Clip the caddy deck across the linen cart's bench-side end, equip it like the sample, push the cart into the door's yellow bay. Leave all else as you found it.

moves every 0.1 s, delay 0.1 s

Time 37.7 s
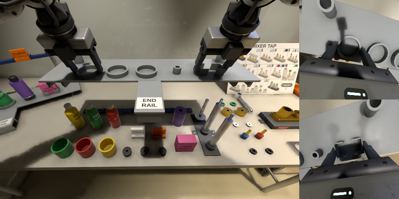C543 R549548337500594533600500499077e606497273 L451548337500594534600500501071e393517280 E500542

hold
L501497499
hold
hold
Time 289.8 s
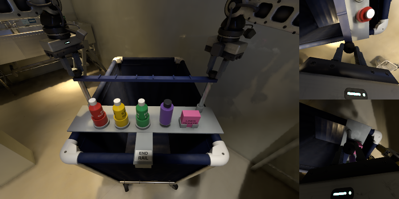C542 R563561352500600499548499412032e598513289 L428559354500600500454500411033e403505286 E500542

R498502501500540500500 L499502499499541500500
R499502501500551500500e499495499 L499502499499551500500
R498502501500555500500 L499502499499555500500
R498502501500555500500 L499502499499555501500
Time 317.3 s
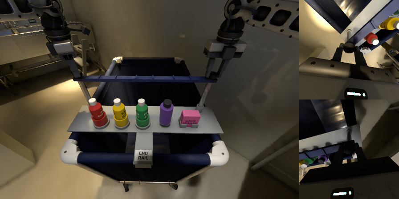C542 R563561352500600500599500487034e598516290 L428560354500600500544500410034e404504286 E500542

R499501500500555500500e500494498 L500500499500553500500
R499501500500555500500 L501500499499554500500
R499501500500554500500 L501500499499554500500
R499501500500555500500 L501500499499554500500
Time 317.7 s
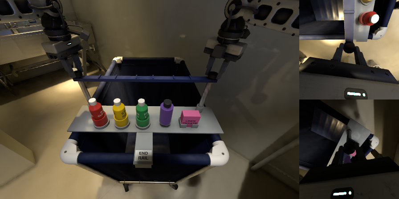C542 R564561352500600500559500419034e598514289 L428560354499600500465500406034e403506287 E500542

R499501500500555500500 L500500498499554500500
R499501500499554500500 L500500498499554500500
R499501500499554500500 L500500498499554501500
R499501500499555500500e498494500 L500500498499553501500e500501500
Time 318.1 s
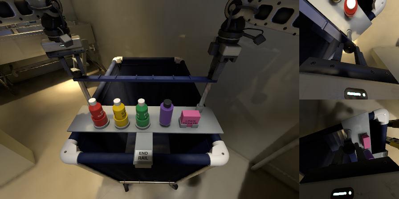C542 R563562352500600500482500402034e598513289 L428560354500600501408500461034e402508287 E500542

R498501500499555500500 L499500498499553501500
R498501500499555500500 L499500497499554501500
R499501501499555500500 L499500497499554501500
R499501501500554500500 L498500498499554501500
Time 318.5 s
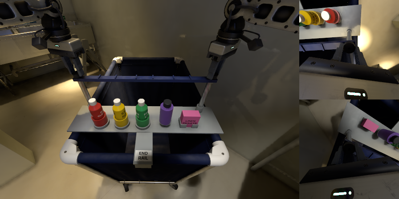C543 R563562352500600500416500447034e598511289 L428561354500600501409500540034e402510287 E500542

R499501501500554500500 L498500498499554501500
R499501501500555500500e498494499 L498500498499553501500e500500500
R499501500500555500500 L498500498499553501500
R499501500500555500500 L498500498499554501500
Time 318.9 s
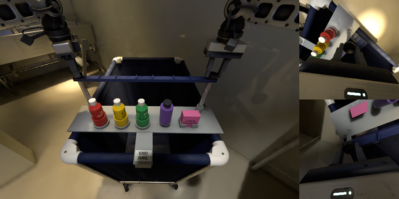C542 R563562352499600499403500525034e597510289 L429561354500600500466500594034e402511287 E500542

R499501500500555499500 L498500499499554501500
R499501500500555499500 L498500499499553501500
R500501500500555499500 L498500499499553501500
R500501500499554500500e497493499 L498500499499554501500
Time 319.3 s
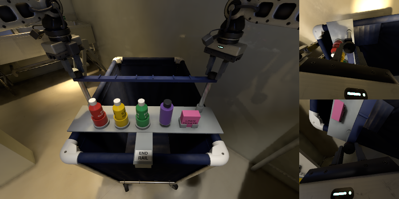C542 R563562352499600500452500588034e597508288 L429561354500600500545500589034e401513288 E500542

R500501500499553500500 L498500500499553501500
R500501500499544500500 L498500500500543501500e501498501
R500501500499532500500 L498500500500532501500
R500500500499519500500 L499500500500519501500
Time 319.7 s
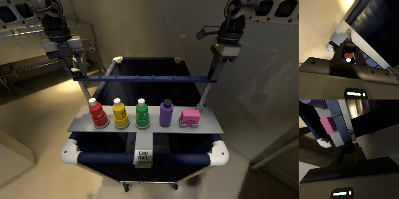C542 R563562352499600500517500599034e596505288 L428561354500600500591500542034e401514288 E500542

hold
hold
R500500500500503500521 L499500499499504501522
hold
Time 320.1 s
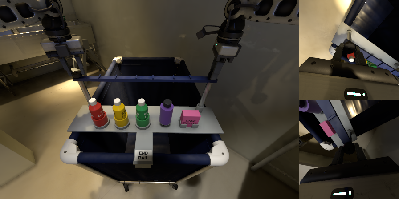C542 R563562352499600500527500596034e596505288 L428561354500600500594500533035e401513288 E500542

L500500500500502500500
hold
R500500500500499500500 L500500500500499500500
R500500500500489500500 L500500500500495500500
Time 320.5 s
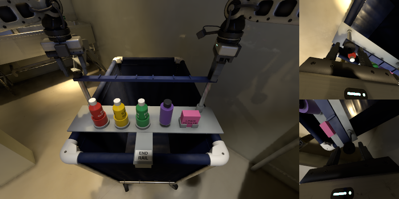C542 R563562352500600500528500596055e596505288 L428561354499600500595501531057e401513288 E500542

R500500500500476500500 L500500500500489500500
R500500500500462500500 L500500500500482500500
R500500500500452500500 L500499500500477500500
R500500500500447500500 L500499500500475500500
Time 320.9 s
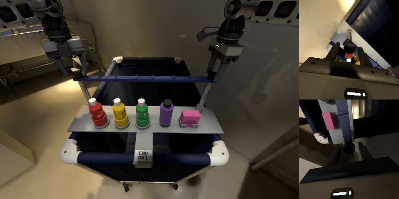C542 R563562352500600500485500599055e596506288 L428561354499600500587501550057e401513288 E500542

R500500500500446500500 L500500500500474500500
R500501500500446500500 L500501500500474500500
R500500500500446501500e501502500 L500500500501474500500
R500500500500445501500 L500500500501474500500
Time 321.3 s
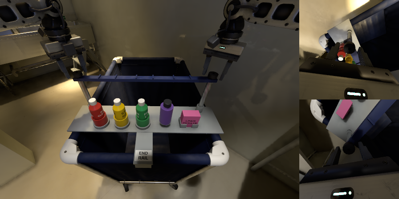C542 R563562352500600499417500556055e597509289 L428561354500600500561501579057e402513288 E500542

R500500500501445500500 L500500500500474500500
R500501500501446500500 L500500500500475500500
R500500500500446500500 L500500500500475500500
R500500500500446500500 L500500500500474500500
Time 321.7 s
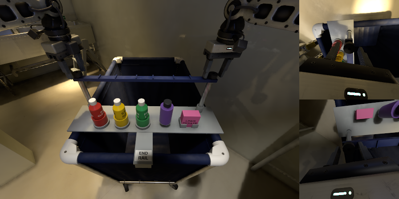C542 R563562352500600500403500478055e598511289 L428560354499600500526500597057e401513288 E500542

R500500500500447500500 L500500500500475500500e502494500
R500500500500457500500 L500500500500480500500
R500499500500469501500 L500499500500486500500
R500496500500484500500 L500496500500492500500
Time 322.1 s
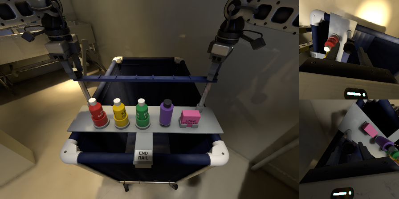C542 R563562352500600500440500420055e598512289 L428560354500600500492500600057e402511287 E500542

R500492500500495500500 L500490500
R499485500 L500488500
R500480500e495488500 L500488500
R500482500 L500488500
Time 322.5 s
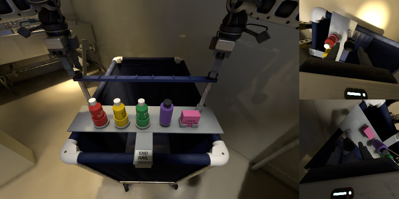C542 R563558352500600500448500414055e598511289 L428557354500600500488500599057e402510287 E500542

R500488500 L500489500
R500495500 L500493500
hold
hold
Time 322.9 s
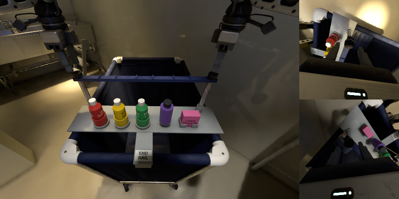C542 R563552352500600500448500415055e596508289 L428553354500600500488500599057e403508287 E500542

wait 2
B500500496
B500500491
B500500486
B500500482
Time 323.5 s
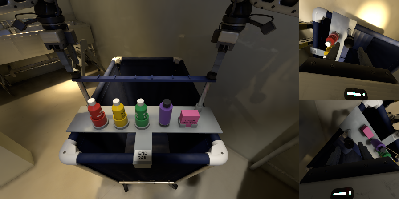C542 R563552352500600500448500415055e596508289 L428553354500600500488500599057e403508287 E500542

B500500478
R501500500 L501500500 B500500473
B500500469
B500500465
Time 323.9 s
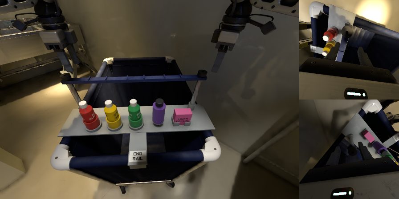C542 R563552352500600500448500415055e596508289 L428553354500600500488500599057e403508287 E500542

B500500460
B500500456
L501500500 B500500453
B500500449
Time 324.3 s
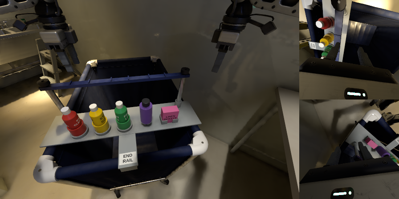C542 R563552352500600500448500415055e596508289 L428553354500600500488500599057e403508287 E500542

R501500499 B500500445
B500500441
B500500438
B500500435
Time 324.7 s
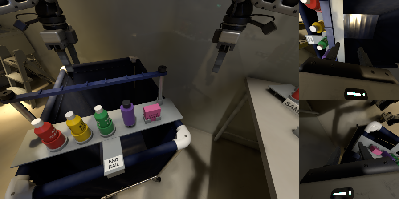C542 R564553352500600500448500415055e597508288 L429553354500600500488500599057e403508287 E500542

L500500501 B500500433
B500500430
B500500427
B500500425
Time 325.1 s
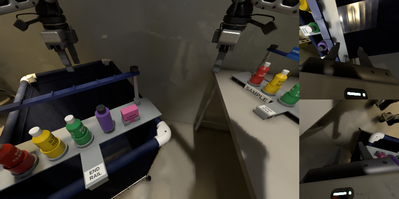C542 R564552352500600500448500415055e599508286 L429553354500600500488500599057e406508290 E500542

B500500423
B500500421
B500500419
L501499500 B500500417
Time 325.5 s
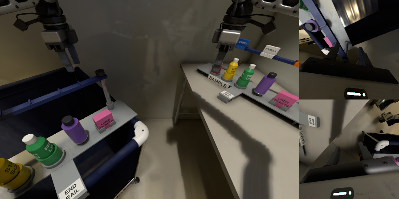C542 R564552352499600500448500415055e599508285 L429553354500600500488500599057e406508291 E500542

B500500416
B500500416
B500500415
B500500415
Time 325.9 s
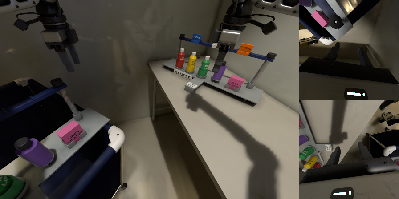C543 R564553352499600500448500415055e597508288 L429552354500600499488500599057e404508288 E500542

B500500415
B500500414
L500500500500501500500 B500500414
B500500415
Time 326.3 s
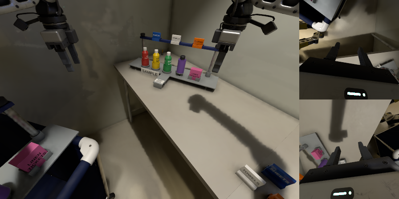C543 R564553352499600500448500415055e597508288 L429553354500600500488500599057e404508288 E500542

B500500417
B500500418
B500500418
B500500420
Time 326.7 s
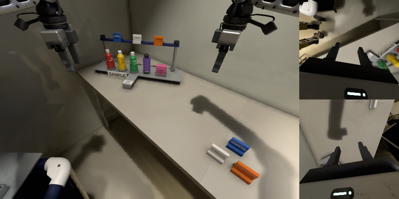C543 R564553352499600500448500415055e597508288 L429553354499600499489501599057e404508288 E500542

L500500499 B500500422
B500500424
B500500426
B500500428
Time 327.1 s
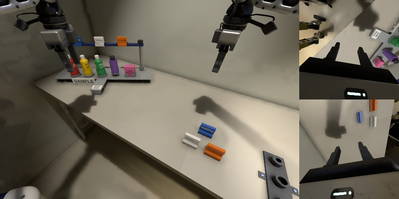C542 R564553352499600500448500415055e597508288 L429553354499600499489501599057e404508288 E500542

B500500431
B500500434
L499500500 B500500437
B500500440
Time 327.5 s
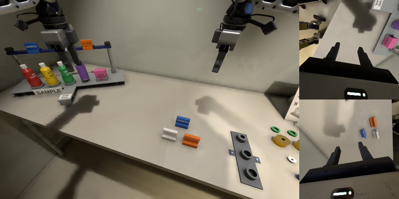C542 R564553352499600500448500415055e597508288 L429553354499600499489501599057e404508288 E500542

B500500443
B500500447
B500500451
B500500455
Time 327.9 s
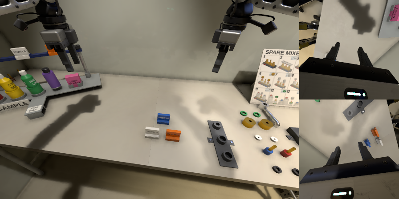C542 R564553352499600500448500415055e597508288 L429553354499600499489501599057e404508288 E500542

R499500500 B500500459
B500500463
L499500499 B500500467
B500500471
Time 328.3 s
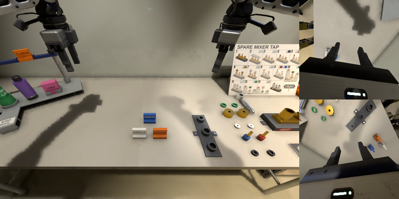C542 R564553352499600500448500415055e597508288 L429553354499600499489501599057e404508288 E500542

B500500475
R500500501 B500500480
L500500500500499500500 B500500485
R499500500 L499500500 B500500489
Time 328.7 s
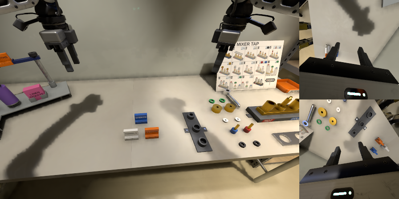C542 R564553352499600500448500415055e597508288 L428553354499600499489500599057e404508288 E500542

B500500493
R499500500
hold
hold
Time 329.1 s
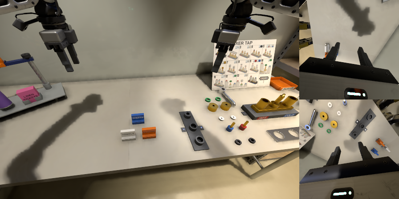C542 R563553352500600500448500415055e596508289 L428553354499600499488501599057e403508287 E500542

hold
hold
L504504499500500500480
L509508498
